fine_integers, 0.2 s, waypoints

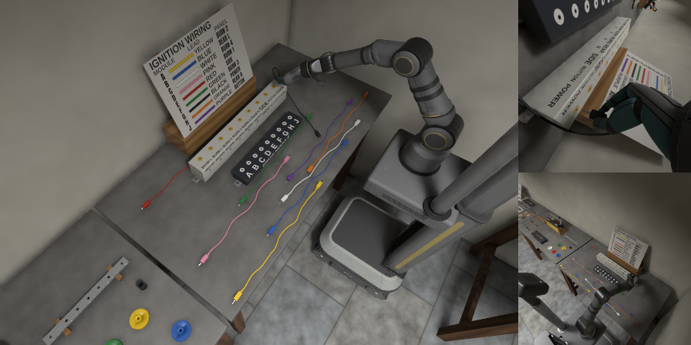R 671 6 992, 77 -24 -59, 29 96 -1, 1, tips 12 29 104, 14 48 105, 6 37 53. Base. Camera 159 859 1873, 30 -43 -85, -81 -59 1
67069,552,99230,3167,21863,-1794,117,1233,2886,10426,1392,4815,10513,559,3712,5339,0,0,0

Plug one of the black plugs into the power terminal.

69047,713,98516,2884,21663,-1563,30,1570,5193,9374,1802,2569,9361,554,3711,5326,7,7,2
